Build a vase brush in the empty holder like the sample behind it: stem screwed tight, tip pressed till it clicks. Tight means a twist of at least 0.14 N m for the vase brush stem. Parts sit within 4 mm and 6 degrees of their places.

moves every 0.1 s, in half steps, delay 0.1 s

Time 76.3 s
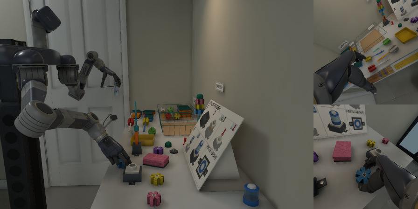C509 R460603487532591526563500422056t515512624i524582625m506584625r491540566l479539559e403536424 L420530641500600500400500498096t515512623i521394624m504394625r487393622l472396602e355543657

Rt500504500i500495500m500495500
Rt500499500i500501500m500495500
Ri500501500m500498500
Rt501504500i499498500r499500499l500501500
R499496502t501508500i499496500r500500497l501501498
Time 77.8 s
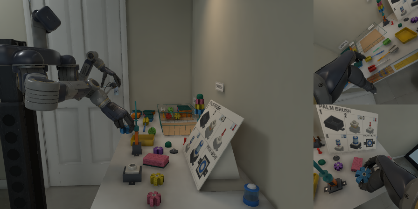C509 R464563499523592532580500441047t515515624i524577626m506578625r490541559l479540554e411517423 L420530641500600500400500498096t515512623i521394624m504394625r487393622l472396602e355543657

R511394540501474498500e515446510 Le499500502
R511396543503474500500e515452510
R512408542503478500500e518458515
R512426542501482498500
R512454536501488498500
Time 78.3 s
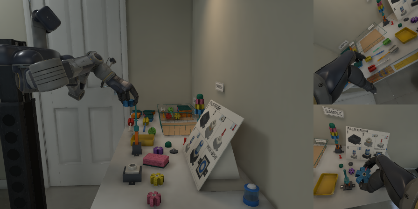C509 R467536511516592537592500460047t514515624i524577626m506578625r490541559l478540554e416503427 L420530641500600500400500498096t515512623i521394624m504394625r487393622l472396602e355543657

R510480529
R504494514
hold
R497498497
hold
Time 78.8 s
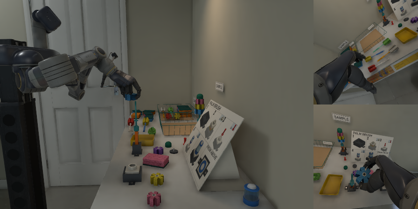C509 R469532517515592537593500464047t514515624i524577626m506578625r490541559l478540554e421500431 L420530641500600500400500498096t515512623i521394624m504394625r487393622l472396602e355543657

R498500499
hold
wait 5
R504500514
R510502529497500500500
R515504541e536482544
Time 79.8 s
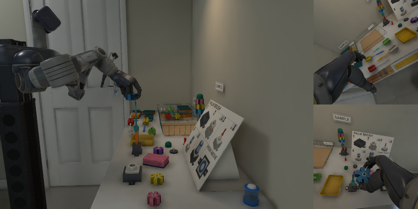C509 R470532519515592537593500464047t514515624i524577626m506578625r490541559l478540554e422500432 L420530641500600500400500498096t515512623i521394624m504394625r487393622l472396602e355543657

R515504544496498499500
R510506532
R504508514
R500510503
R498510499
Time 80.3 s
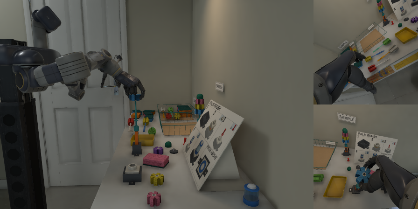C509 R473534527515593535594499465047t514515624i524577626m506578625r490541559l478540554e429497441 L420530641500600500400500498096t515512623i521394624m504394625r487393622l472396602e355543657

R498510499
R498510499
hold
R497502497
hold
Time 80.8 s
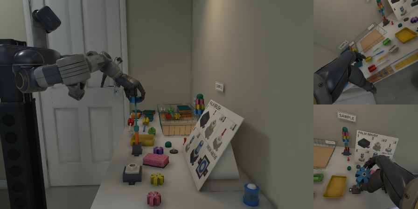C509 R473537527515593535594499465047t514516624i524577626m506578625r490541559l478540554e430499441 L420530641500600500400500498096t515512623i521394624m504394625r487393622l472396602e355543657

hold
R497514500
R497534500
R498552499e502518501
R500566497
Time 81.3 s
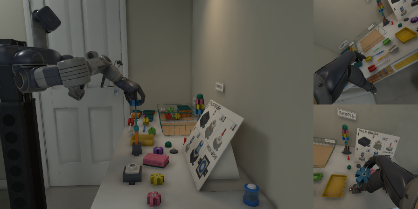C509 R473542528515592535594499465047t514516624i524577626m506578625r490541559l478540554e430501441 L420530641500600500400500498096t515512623i521394624m504394625r487393622l472396602e355543657

R498568496
R497564497
R496548499e503522503
R497532500
R498514499
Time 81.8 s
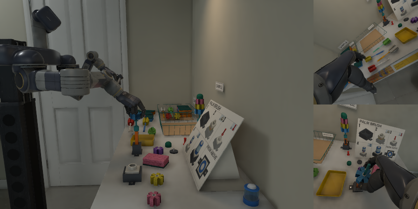C509 R473558527515592535594499465046t514516624i524577626m506578625r490541559l478540554e430509441 L420530641500600500400500498096t515512623i521394624m504394625r487393622l472396602e355543657

hold
R497498497
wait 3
R498498499t500502500i500498500m500499500
R498496496t500499500i500499500m500499500
R493490486t500498500i500502500m500502500
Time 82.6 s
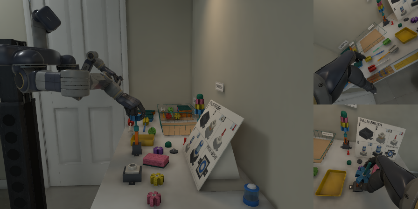C509 R473560527515592535594499465047t514515624i524578626m506578625r490541559l478540554e430510441 L420530641500600500400500498096t515512623i521394624m504394625r487393622l472396602e355543657

R486484473t500497500i500503500m500503500
R481476455t500496500i500505500m500505500
R475470445t500489500i500512500m500511500r500500502l500500502e455480454
R478474455t500488500i500513500m500513500r500500504l500500503
R483482470l500500503
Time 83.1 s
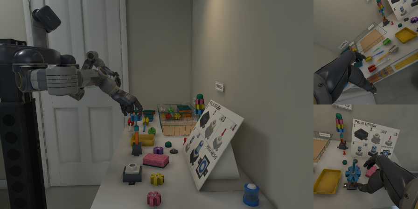C509 R469554517515592535593498464063t514507624i524586626m506586626r490541560l478540554e423507433 L420530641500600500400500498096t515512623i521394624m504394625r487393622l472396602e355543656

R492492485t501495500r500501503
Rr500500502l500500502
R500500500r500500502
hold
Rr500500501
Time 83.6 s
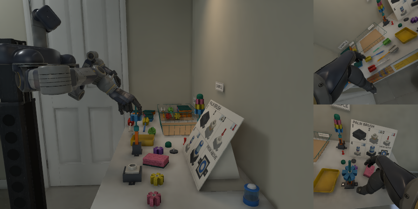C509 R467552515515592535594499465078t515500624i524593626m506593625r490541565l478540558e419506429 L420530641500600500400500498096t515512623i521394624m504394625r487393622l472396602e354543656

Rr500499501l501499501
R498500496500502500500t500503500i500498499m500497500
R501506483499508502500t500505501i499500500m500498500
R507516467497514500500t500508501i500499500m500497500r500500497l501500498
R516528443498522499500t500502500i500499500m500499500r500500501l500500501e477510481
R522538424500530500500t500505500i500496500m500497500r500500499l500500499e471514476
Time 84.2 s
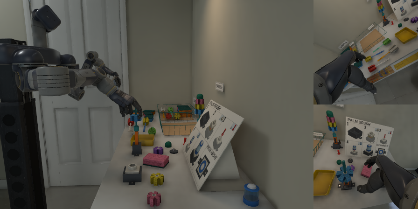C509 R468554511516593533591499459072t515504625i523593626m506591625r490540565l479539559e418507428 L420530641500600500400500498096t515512623i521394624m504394625r487393622l472396602e354543656

R525544408500536500500t500497500i500498500m500499500r500500502l500500502e467522477 Le502496501
R528548401498540499500t500497500m500501500e467524477
R528552398500542497500m500501500e467532480
R527552400500542497500e470530483
R527552400503540497500e471534488
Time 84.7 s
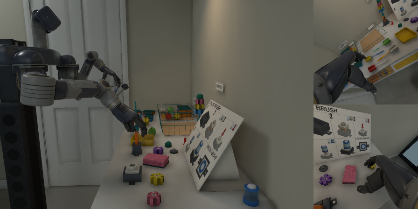C509 R477567486527593526572498431071t515504625i524590626m506590625r490540566l479539560e409514422 L420530641500600500400500498096t515512623i521394624m504394625r487393622l472396602e355543657

R530550400504540495500e474534491
R528550398504542495500e478536495
R528552401505540494500e483536499
R528554417504534493500e492534504
R527552437502526494500e501534508
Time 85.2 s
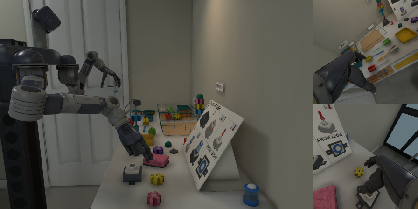C509 R487583455540590516537500407072t515503625i524590626m506590625r490540566l479539560e401523419 L420530641500600500400500498096t515512623i521394624m504394625r487393622l472396602e355543657

R521542466503516497500e509526511
R515530489501508498500
R507514498
hold
hold
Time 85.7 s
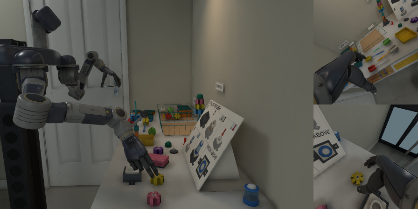C509 R492592449543589512527500404072t515503625i524590626m506590625r490540566l479539560e403529421 L420530641500600500400500498096t515512623i521394624m504394625r487393622l472396602e355543657

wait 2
R506512502
R512524505
R516534506
R518540507e519518518
R515534504e516514516
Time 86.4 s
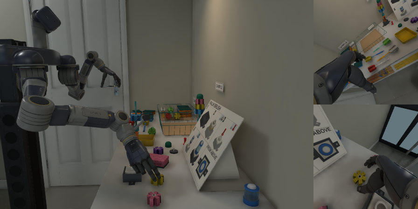C509 R494596449543589512527500404072t515503625i524590626m506590625r490540566l479539560e405532423 L420530641500600500400500498096t515512623i521394624m504394625r487393622l472396602e355543657

R509524502e512508510
R504512501e506506505
hold
hold
hold
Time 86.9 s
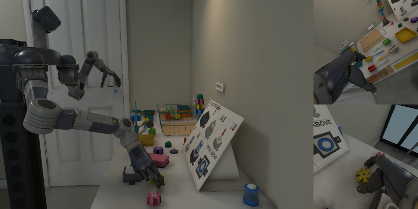C509 R497603450543589512527500404072t515503625i524590626m506590625r490540566l479539560e407535426 L420530641500600500400500498096t515512623i521394624m504394625r487393622l472396602e355543657

hold
Rt500504500i500496500m500495500
R500500500
Ri500496500m500495500
Rt500503500i500496500m500495500
Rt500503500i500496500m500495500
Rt500503500i500496500m500495500
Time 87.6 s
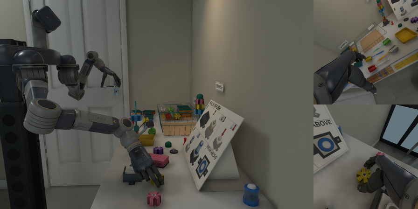C509 R497603450543589512527500404061t515507625i524584626m506583625r490540566l479539560e407535426 L420530641500600500400500498096t515512623i521394624m504394625r487393622l472396602e355543657

Rt500503500i500495500m500495500
Rt500504500i500495500m500495500
Ri500495500m500495500
Rt500504500i500495500m500495500
Rt500504500i500494500m500495500
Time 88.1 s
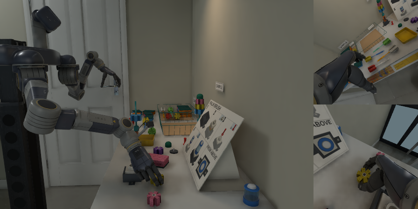C509 R497603450543589512527500404049t515512625i524577626m506576625r490540566l479539560e407535426 L420530641500600500400500498096t515512623i521394624m504394625r487393622l472396602e355543657

Rt500504500i500494500m500495500
R498496499t500499500i500494500m500499500
R497482500t500502499i500499499m500499499
R496462505500498500500t500508499i500498499m500497499r500500498l500500498
R490444515500494500500r500500497e499472489
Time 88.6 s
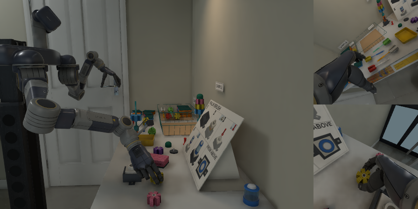C509 R497600451543589512527500404045t515513624i524572625m506573625r490540566l479539560e407534426 L420530641500600500400500498096t515512623i521394624m504394625r487393622l472396602e355543657

R483432530499490502500l501500497e499462486
R475426552499482502500i499497500m500496499r500500497e500458487
R467424567497476503500r500500497l501501498
R462424573497472503500l500500498
R461422577500472503500e504458493
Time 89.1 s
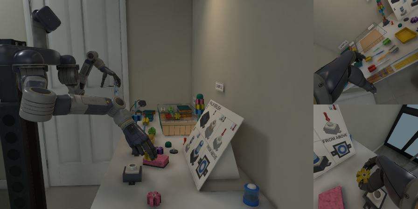C509 R491581464540590517542499409043t515515624i523573626m506573626r490540562l479540556e407524422 L420530641500600500400500498096t515512623i521394624m504394625r487393622l472396602e355543657

R460422579500472503500r500501498l500500498e510458498
R460422579499470502500e515458504
R461422577500470500500e513458503
R461422577502472501500e518462507
R460422579502472501500e521464512 Le499500502
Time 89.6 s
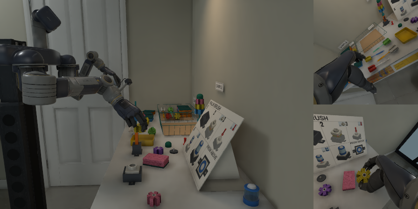C509 R479559485532591527565499424043t515515624i523573626m506573626r490541560l479540554e409513422 L420530641500600500400500498096t515512623i521394624m504394625r487393622l472396602e355543657

R460424579503470500500e523464517
R460424579503470500500e524462518
R462424576504472498500e528464526
R469434574504476498500e532470530
R480446567501480498500e536470535
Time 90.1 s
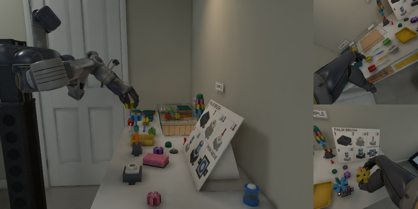C509 R468538507525590536583500444043t515515624i523573626m506573626r490541560l479540554e416502427 L420530641500600500400500498096t515512623i521394624m504394625r487393622l472396602e354543657

R493466552501488498500
R503484534503494500500
R503494515
hold
R498498499
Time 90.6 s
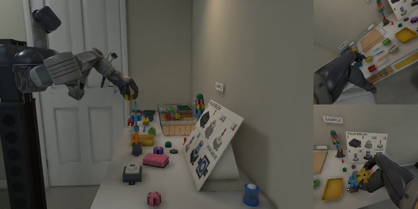C509 R467532518522590539587500451043t515515624i523573626m506573626r490541560l479540554e423498434 L420530641500600500400500498096t515512623i521394624m504394625r487393622l472396602e354543657

hold
hold
hold
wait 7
R507500511497500500500
R515502526494500500500
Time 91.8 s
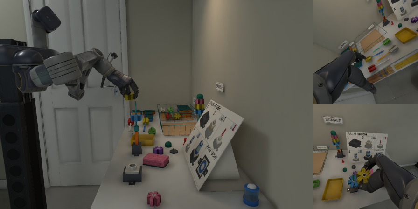C509 R468532518522589539587500451043t515515624i523573626m506573626r490541560l479540554e424498434 L420530641500600500400500498096t515512623i521394624m504394625r487393622l472396602e354543657

R522504536493500502500
R523504538493500502500
R516506527494502500500
R505510512e511494517
R500512503
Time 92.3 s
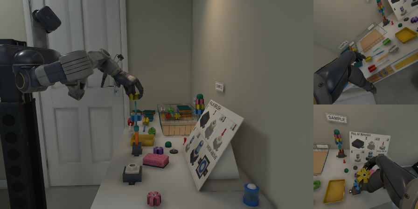C509 R473533527520592533587498451043t515515624i523573626m506573626r490541560l479540554e432496445 L420530641500600500400500498096t515512623i521394624m504394625r487393622l472396602e354543657

R498510499t501506500r500501499
R498510496
R497510497
R498506499
hold
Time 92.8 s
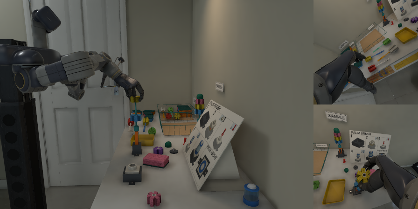C509 R473537527521592533587498451043t515515625i523573626m506573626r490542559l479540554e432496446 L420530641500600500400500498096t515512623i521394624m504394625r487393622l472396602e354543657

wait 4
R497500497
hold
R498498496
hold
hold
R496510499
R496524499
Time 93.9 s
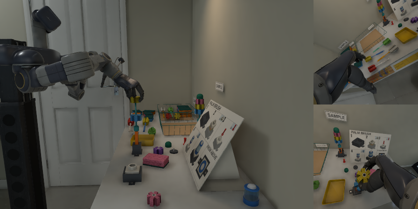C509 R473537527521592533587498451043t515515625i523573626m506573626r490542559l479540554e432497445 L420530641500600500400500498096t515512623i521394624m504394625r487393622l472396602e354543657

R498538499
R498548499e503520500
R498548499e503520500
R497544497e501518498
R497532497e502516501
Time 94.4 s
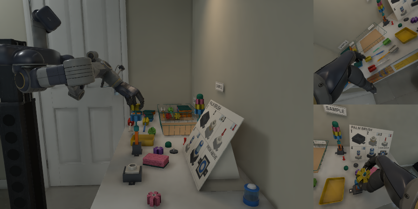C509 R473548527521592533587498451043t515515625i523573626m506573626r490542559l479540554e433502445 L420530641500600500400500498096t515512623i521394624m504394625r487393622l472396602e354543657

R500520497e502512504
R498510499
hold
hold
hold
